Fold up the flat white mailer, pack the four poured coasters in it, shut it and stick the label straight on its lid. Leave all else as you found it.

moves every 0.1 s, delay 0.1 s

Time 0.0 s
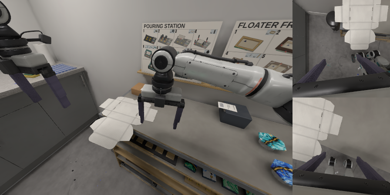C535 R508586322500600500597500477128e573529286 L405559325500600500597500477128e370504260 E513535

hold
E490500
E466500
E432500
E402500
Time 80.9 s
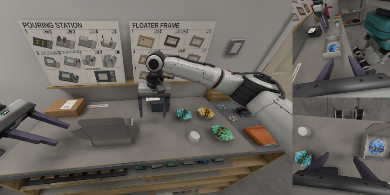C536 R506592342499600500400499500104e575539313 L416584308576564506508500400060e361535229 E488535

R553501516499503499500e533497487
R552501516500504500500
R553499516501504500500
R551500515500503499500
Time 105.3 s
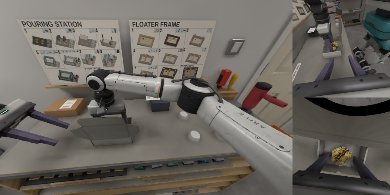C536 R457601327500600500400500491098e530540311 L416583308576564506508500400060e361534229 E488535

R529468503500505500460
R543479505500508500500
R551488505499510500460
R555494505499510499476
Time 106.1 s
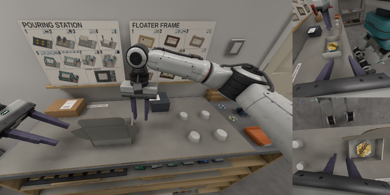C536 R492585330500600501401500515038e564532314 L416583308576564506508500400060e361534229 E488535

R545495505500512500500
R527497503500527499500
R508499501499544499500
R500500500499552499500e498494500
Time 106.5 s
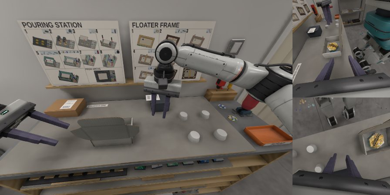C536 R510583332499600501408499539038e580532311 L416583308576564506508500400060e361534229 E488535

R499500500500554499500
R500500500500554500500
R499500498500550502500
R496501490498531508500e516501494
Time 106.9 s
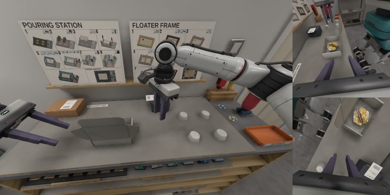C536 R510583332500600500464500593038e580531310 L416584308576564506508500400060e361534229 E488535

R492501480497511515500
R491500475498502519500
R491501475498500519500e533522485
R491501476498500519500
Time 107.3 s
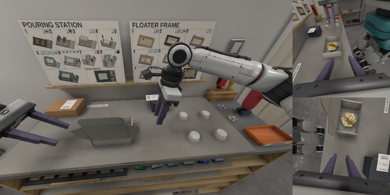C536 R507583325481598499492500600038e591534306 L416583308576564506508500400060e361534229 E488535

R491500475498500519500
R491499475498499519500
R491499475498499519500
R491499475498500519500
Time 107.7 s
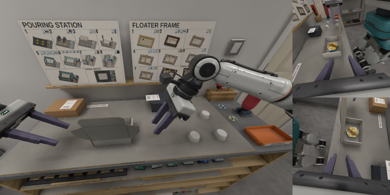C536 R503583314454589497492499600038e605542298 L416583308576564506508500400060e361534229 E488535

R492498476498500519500
R493498479498500517500
R494499482498500514500
R496499487499499510500
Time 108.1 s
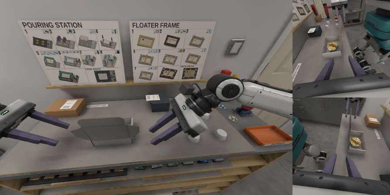C536 R500582304432573495492500600038e616548285 L416583308576564506508500400060e361534229 E488535

R497499492499499507500
R498499496499500504500
hold
hold
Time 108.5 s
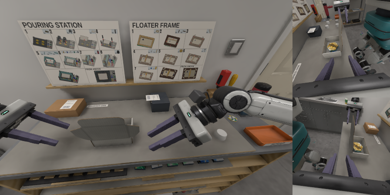C536 R498582300424564494492500600038e620549279 L416583308576564506508500400060e361534229 E488535

hold
R490501497 L515499497
R480501496500501500500 L530498494
R476500497 L538498496
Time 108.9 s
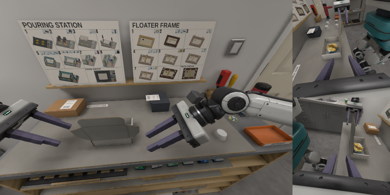C536 R496582299424564494492500600038e619549281 L421583307576564506508500400060e361534229 E488535

R477500498 L541499501
R485500499 L540500503e503495512
L535500503500500500460e504492513
L524499508500500500460
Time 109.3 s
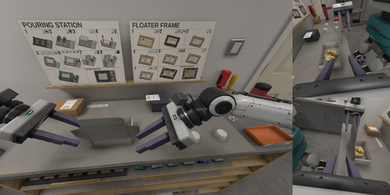C536 R488582298424564494493500600038e612551289 L438583307576565506508500400060e362533231 E488535

L513500513500500499460
L504500510
L501500503501500500460
hold
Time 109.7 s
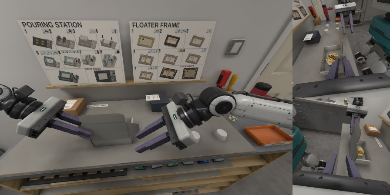C536 R488582298424564494493500600038e612551289 L443583311577564506508500400020e364532237 E488535

R500500503e499496501 L500500500500500500500
R499501518
R497500532
R495500531
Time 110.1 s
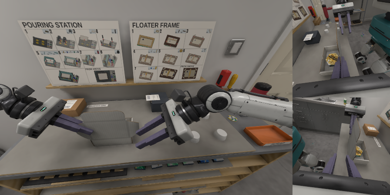C536 R487582303424564494493500600038e612550290 L443583311576564506507500400002e364532238 E488535

R493500523
R489500518
R485500515
R480500509
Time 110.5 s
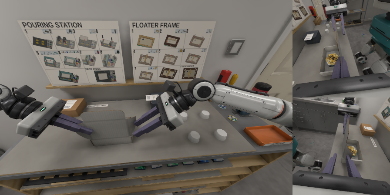C536 R484582313424564494492501600038e607552295 L443583311576564506508500400002e364532237 E488535

R476500504
R472500498
R471500494501500500462e476497516
R480500495
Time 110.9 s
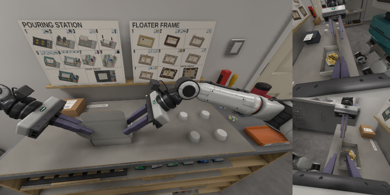C536 R473582314424564494493500600039e598553302 L443583311576564506507500400002e364532237 E488535

R492500498
hold
hold
R500500500
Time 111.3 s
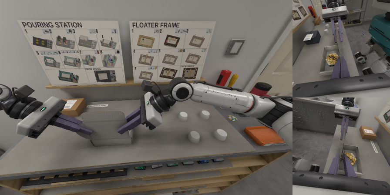C536 R469582313424564495493499600010e593552304 L443583311576564506507500400002e364532237 E488535

R500500500
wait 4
L500500500500500500537
hold
hold
hold
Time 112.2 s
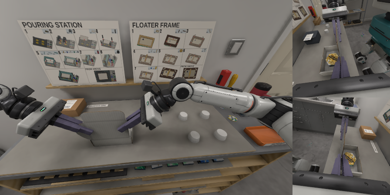C536 R469582314424564495493499600006e594552304 L443583311576564506508500400002e364532237 E488535

hold
L500500500
hold
hold
L492500499
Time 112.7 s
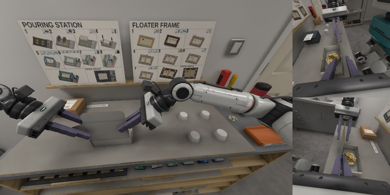C536 R469582313424564495493499600006e594552304 L443583311576564506507500400039e364532237 E488535

L478500497
L466499495
L460499494
L465499487
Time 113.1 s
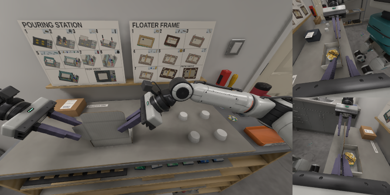C536 R469582313424564495493499600006e594552304 L432582309576564506508500400039e363533234 E488535

L476499476e495502474
L493499474
L513500483
L520501496
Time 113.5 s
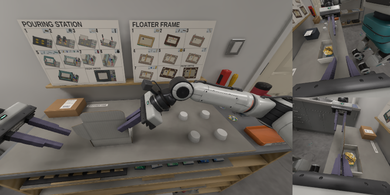C536 R469581313424564495493499600006e594552305 L425581301576564506508500400039e360534223 E488535

L512500508
L504500515
L503500519
L506500520
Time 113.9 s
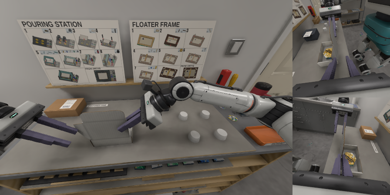C536 R469582313424564495493500600006e594552304 L430582304576564506507500400038e361534226 E488535

L511500519
L516500515
L520500511
L525500505e504494511
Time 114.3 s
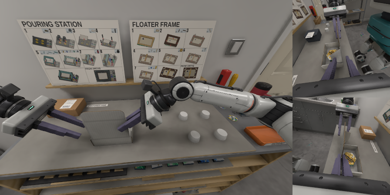C536 R469582314424564496494499600006e594552304 L435582311576564505507500400038e363532235 E488535

L530500500e503494508
L526500498500500500461e502495505
L513500498e501500503
L504500500e500499500
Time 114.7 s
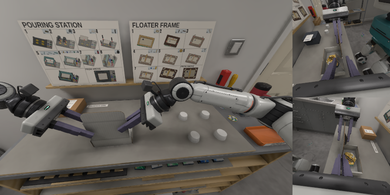C536 R469582313424564495493499600006e593552304 L446582312576565506507500400039e364531239 E488535

hold
L500500500
hold
hold
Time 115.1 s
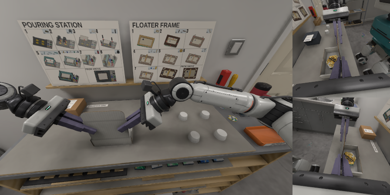C536 R469582313424565495494500600006e593552304 L446582312576564507508500400006e365531239 E488535

R500500499500499500532
hold
hold
hold
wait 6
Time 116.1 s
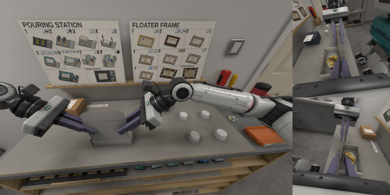C536 R469582313424565495493500600035e593552304 L446582312576564506508500400006e365531239 E488535

R497492500500499499500
R491478499500499497500
R486467498501500495500
R483461498501500493500
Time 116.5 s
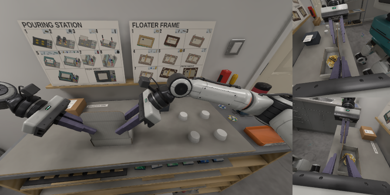C536 R467578313425566494492500600038e590550306 L446582312576564505507500400006e365531239 E488535

R483459498500500493500
R483459498500500493500e467465510
R485464491501500494500e472467506
R489473480501500496500e479473502
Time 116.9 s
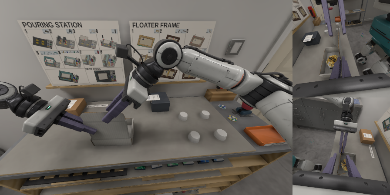C536 R460560312433574495492500600038e576536312 L446582312576564505507500400006e365531240 E488535

R495490476500500498500e491483499
R499511480500500499500e499500500
R500518495e502509501
R499513514
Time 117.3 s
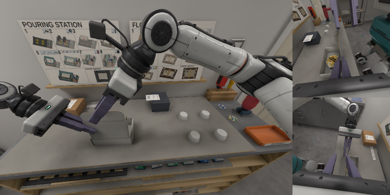C536 R457556304436577495492500600038e571528313 L446582312576564506507500400006e365531240 E488535

R498516523
R498514523
R499516517
R499518514
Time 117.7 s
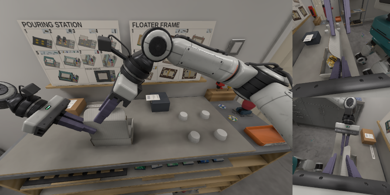C536 R457561310436577495492500600038e571533313 L446582312576565506508500400006e365530240 E488535

R499517510 L500500499500501500530
R499514505
R500510502
hold
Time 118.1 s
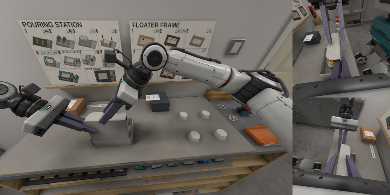C536 R456567315436577495492500600038e572537313 L446582312576565505508499400013e365530240 E488535

L491500500
L475499500
L461498500
L455497499
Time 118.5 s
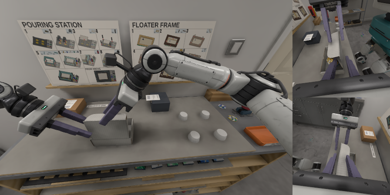C536 R456569315436576495492500600038e572538313 L441582312576565505507500400036e364531238 E488535

R499505509 L455497498e496503487
R498514526 L458497498500500500500e497501489
R497523533499500500500 L469498499e499498495
R497528529497500500500 L486499500500500500500e500498499
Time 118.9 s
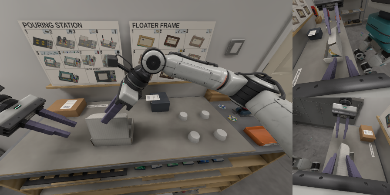C536 R456571320436577495492500600039e571540314 L422581311576564506507500400036e362533233 E488535

R498526522493500499500
R499521515487500498500 L500500500
R499517511483500498500
R499515509482501499500
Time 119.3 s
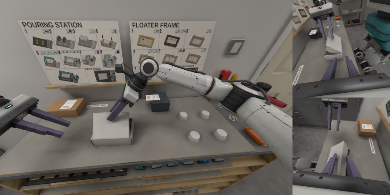C536 R455581330437576486492511599039e567546314 L418580311576564506507500400036e362533232 E488535

R499515508481501499500
R499516507481500499500
R498514507e484505500
R498512507504500500500
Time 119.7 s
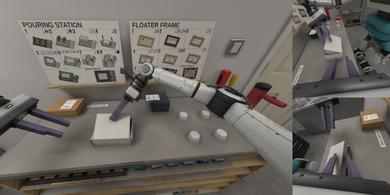C536 R455588334438571465493539592039e558552315 L418580311576564506507500400036e362533232 E488535

R499510507515501501500
R500512508519501501500
R500510507519500501500
R500508504518500501500
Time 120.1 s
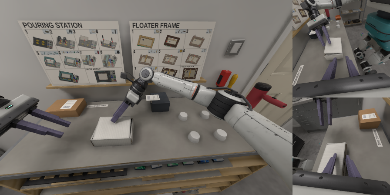C536 R455593337437574476493525597038e561553314 L418580311576564506507500400036e362533232 E488535

R500506501514500501500
R500503500507500501500
hold
hold
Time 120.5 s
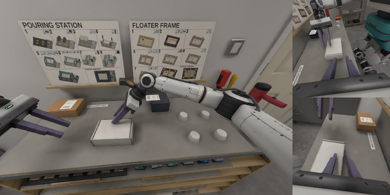C536 R455596338436576491493505600038e566553314 L418580311576564506507500400036e362533232 E488535

hold
R501485500 L511501510495495498500
R503471499500500499540e501482502 L522502520489490495500
R512472496501500495540e503477502 L526502524487489494500
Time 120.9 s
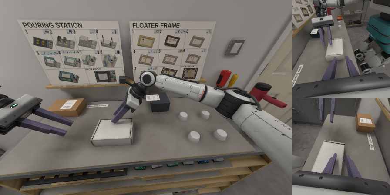C536 R455592338436577491492505600038e567552314 L422581314578563506512495401036e363533233 E488535

R522483493502500490540e506477501 L525502524487489495500e507508522
R531493491502500487540e509479499 L526502524487488495500e507512521
R535500489502499485540e510481498 L526503524488488495500e507513519
R536502488503499485540 L526501524488488494500e508514520
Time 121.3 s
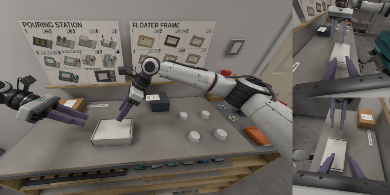C536 R466585334449586494493503600067e569542314 L433581324581558508528473408036e366535244 E488535

R536502489503499485540 L525502524488488494500e508516518
R532501491502500486538 L525502524488488495500e509515519
R526501493502500489500e502493499 L525502524487488495500e511516518
R518501494501499492500e502493499 L525502524487488494500e512518519
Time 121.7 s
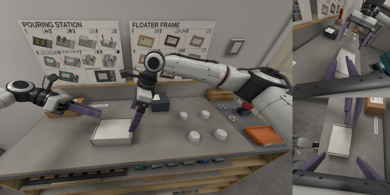C536 R480586330468595498493500600128e574535313 L444582335584553512540454421036e370541253 E488535

R512501496500499495500 L525503524488488494500e512516516
R506501498500500497500 L525503524488488495500
L525501524488488495500
R500500500 L525502524488489494500e515511516
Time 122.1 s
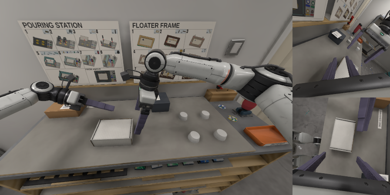C536 R485586328474597498493500600128e575533313 L455583345586549517548437439036e376548261 E488535

L525503524488489494500
L525503525487488495500
L525502525487488495500e518506516
L525502524488488494500e518508515
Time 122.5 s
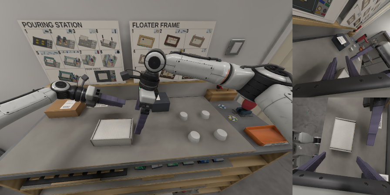C536 R485586328474597498493500600128e574533313 L466584356586545523551423462036e383550269 E488535

L524503524488488494500
L524502524488488495500
L524503524488489495500
L521502522489490495500
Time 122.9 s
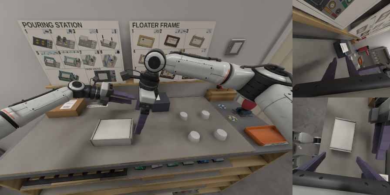C536 R485586328474597498493500600128e574533313 L477586367586543529548413486036e392553276 E488535

L517502518491491496500e517504510
L512501512494493498500e512505507
L508501508496495499500e508502505
L504501504498498499500e504499502
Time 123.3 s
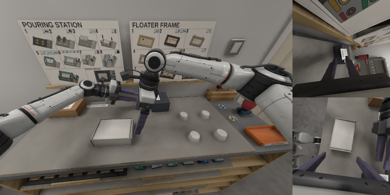C536 R485586328474597498493500600128e574533313 L484586373584543534544410503036e400554281 E488535

hold
L500500500
hold
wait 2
L509507504
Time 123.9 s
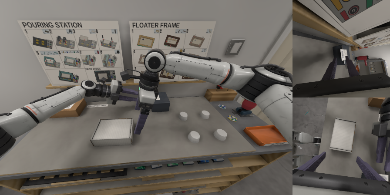C536 R485586328474597498493500600128e574533313 L485586374584542534544410504036e401554281 E488535

L518512507
L522512508
L519506508500500500500
L518503507
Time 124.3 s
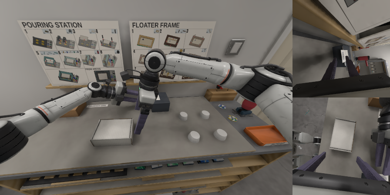C536 R485586328474597498493500600128e574533312 L491590376584542534544410504036e407556284 E488535

L517501506500500500478
L511498504
L504495501
L500495500
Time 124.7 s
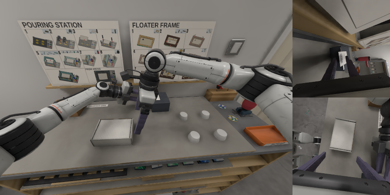C536 R485586328474597498493500600128e574533313 L498591379584542533544410504031e414556286 E488535

L500498500
hold
L500500500500500500486
hold
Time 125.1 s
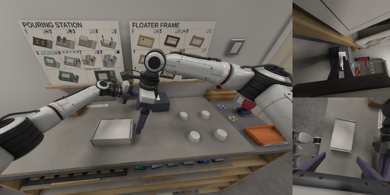C536 R485586328474597498493500600128e574533313 L498590379584542533544410504014e414556286 E488535

L500499500
L501492500
L501485500
L499481499
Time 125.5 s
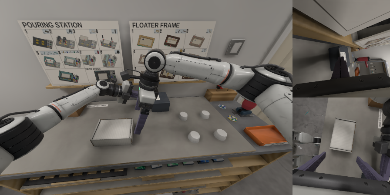C536 R485586328474597498493500600128e574533313 L498588379584542533544410504000e414555286 E488535

L493482497e489486498
L480483493
L467485487
L458490482500503500500
